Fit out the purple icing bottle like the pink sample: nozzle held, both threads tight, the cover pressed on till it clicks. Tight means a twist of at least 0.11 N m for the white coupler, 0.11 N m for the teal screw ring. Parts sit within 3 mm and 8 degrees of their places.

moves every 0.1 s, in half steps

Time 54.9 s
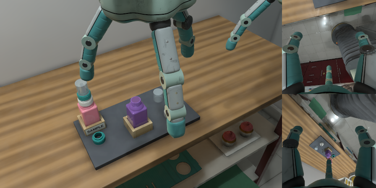C542 R559562351500600500433500426142t500418647i571541647m429541647e607522398 L500546312500600500567500574142t500582647i571459647m429459647e479504248

R501498497 L501498497
B504502500
B513508500
B525515500
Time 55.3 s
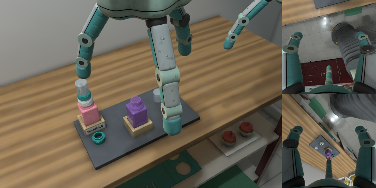C542 R557561352499600500433499426142t500418647i571541647m429541647e604522399 L498545313499600500567500574142t500582647i571459647m429459647e476504248

B535521500
B540524500
L491502499 B540524500
R505496496 B535521500
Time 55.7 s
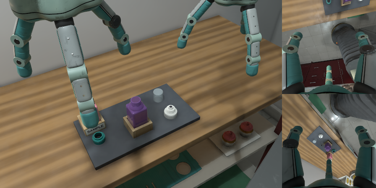C542 R534562356501600499433500426142t500418647i571541647m429541647e586522402 L475547317501600500567499574142t500582647i571459647m429459647e458504252

B526515500
B513507499
hold
hold
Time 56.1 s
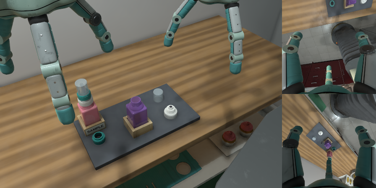C542 R530562357500600500433500426142t500418647i571541647m429541647e579522404 L471546318500600500567500574142t500582647i571459647m429459647e450503253

hold
hold
hold
hold
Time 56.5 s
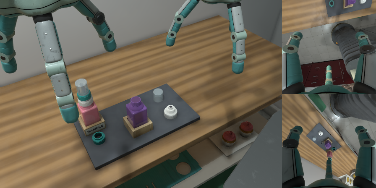C542 R531562357500600500433500426142t500418647i571541647m429541647e579522404 L471546318500600500567500574142t500582647i571459647m429459647e450504254

hold
hold
R506500498500490500500t500502500i499499500m501499500 L505494490
R501506502500478500500t500510500i492495500m508495500 L501494483
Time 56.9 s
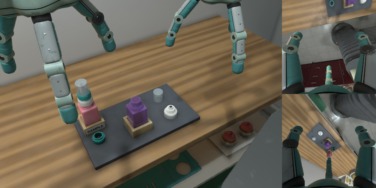C542 R531562357500600500434500425142t500420647i570540647m430540647e579522404 L472546318500600500567500574142t500582647i571459647m429459647e450504253

R494518506500456500500t500512500i490494500m510494500 L494492470
R490526509500436500500t500510500i491495500m509495500 L491490461
R491534511500416500500t500507499i491495499m509495499 L494488462
R492536513500404500500t500506500i491495500m509495500 L496490470
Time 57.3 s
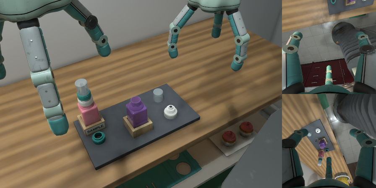C542 R530566359501600500458500409120t500432647i559534647m441534647e579523405 L470545313500600500567500574142t500582647i571459647m429459647e449503249

R492540515501396502500t500505500i491495500m509495500 L500492481
R490540516501394502500t500506500i490494500m510494500
R491542518501392502500t500507500i490494500m510494500
R489542516502392499500t500508500i490494500m510494500
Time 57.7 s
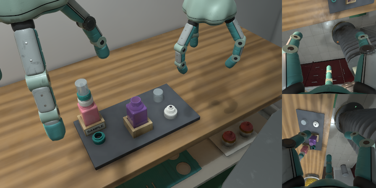C542 R528573362500600500521500402093t500441647i545526647m455526647e581524405 L470544311500600500567500574142t500582647i571459647m429459647e449503247

R489542516502392499500t500508500i490494500m510494500
R489540516500392500500t500508500i490494500m510494500
R490540516501392502500t500508500i489494500m511494500
R490540516501394502500t500508500i489494500m511494500
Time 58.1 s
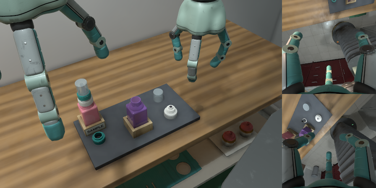C542 R526580364500600500571500430068t500451647i534519647m466519647e582525406 L470544311500600500567500574142t500582647i571459647m429459647e449503247

R490542516501394502500t500511500i495497500m505497500
R490542516500392500500t500512500i495497500m505497500
R490542516500392500500t500512500
R490540516500392500500t500503499i493496498m507496498
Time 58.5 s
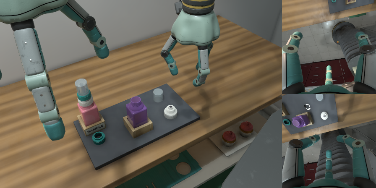C542 R524587367500600500598500480050t500465647i528516647m472516647e582526406 L470544311500600500567500574142t500582647i571459647m429459647e449503247

R490540516501392502500t500513496i481489492m519489492
R490540516501392502500t500504499i497498499m503498499
R490542516501392502500t500512497i490494496m510494496
R489542516500392500500t500497502i511506504m489506504
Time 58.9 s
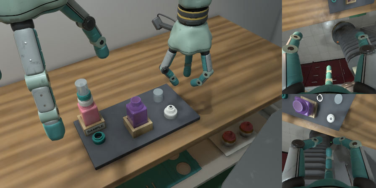C542 R522594370500600500593500538027t500474644i517509643m483509643e582527406 L470544311500600500567500574142t500582647i571459647m429459647e449503247

R488542515500392500500
R488542515502392499500
R490544516502392499500
R490544516500392500500
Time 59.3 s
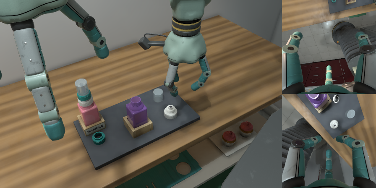C542 R520601373500600500556500583046t500469646i527515647m473515647e580528406 L470544311500600500567500574142t500582647i571459647m429459647e449503247

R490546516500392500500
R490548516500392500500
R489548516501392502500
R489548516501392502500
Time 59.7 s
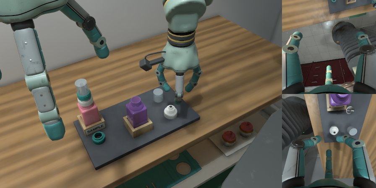C542 R518609375500600500501500600047t500468646i527515647m473515647e579530406 L470544311500600500567500574142t500582647i571459647m429459647e449503247

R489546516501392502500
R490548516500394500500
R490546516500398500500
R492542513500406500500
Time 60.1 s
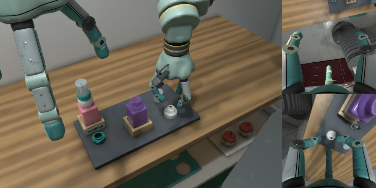C542 R516616378500600500447500585047t500468646i527515647m473515647e576532406 L470544311500600500567500574142t500582647i571459647m429459647e449503247

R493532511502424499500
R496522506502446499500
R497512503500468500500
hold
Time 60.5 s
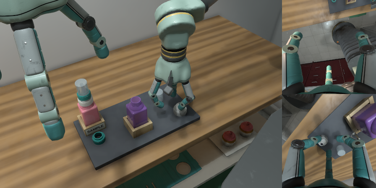C542 R515620379500600500425500566047t500468646i527515647m473515647e574533405 L470544311500600500567500574142t500582647i571459647m429459647e449503247

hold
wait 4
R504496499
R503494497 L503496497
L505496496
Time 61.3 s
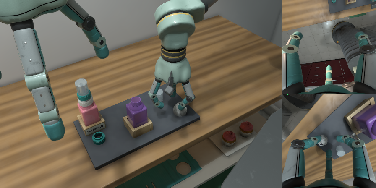C542 R515620379500600500424500565047t500468646i527515647m473515647e574533405 L470544311500600500567500574142t500582647i571459647m429459647e449503247

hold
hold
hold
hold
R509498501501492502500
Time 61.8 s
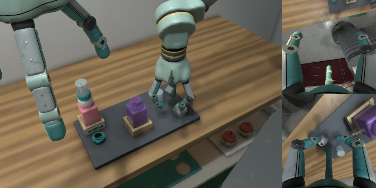C542 R515620379500600500424500565047t500468646i527515647m473515647e574533405 L470544311500600500567500574142t500582647i571459647m429459647e449503246

R516498503503480501500
R528498510503462501500
R536498513502450499500
R535500511500450500500
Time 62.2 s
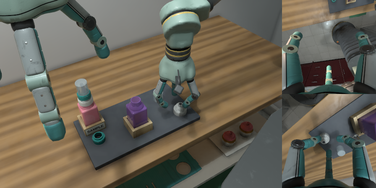C542 R518620380500600501415499552047t500468646i527515647m473515647e577532406 L470544311500600500567500574142t500582647i571459647m429459647e449503246

R530500509500458500500
R520500504500474500500
R511498501500486500500
hold
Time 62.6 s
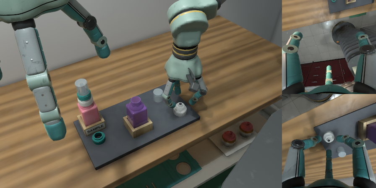C542 R522621382499600500407499536047t500468646i527515647m473515647e580531407 L470544311500600500567500574142t500582647i571459647m429459647e449503246

hold
hold
hold
R502514499
R500530500
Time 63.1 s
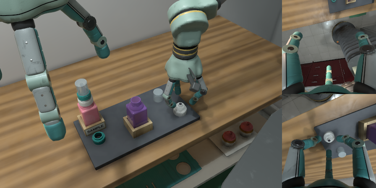C542 R522621382500600500406499535047t500468646i527515647m473515647e581531407 L470544311500600500567500574142t500582647i571459647m429459647e449503246

R502542499
R502540499
R501532497
R501524497500500500500
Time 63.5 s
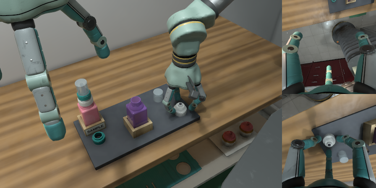C542 R522627382500600500406500535047t500468646i527515647m473515647e579535407 L470544311500600500567500574142t500582647i571459647m429459647e449503246

R501518497
R501514497
R500510500
hold
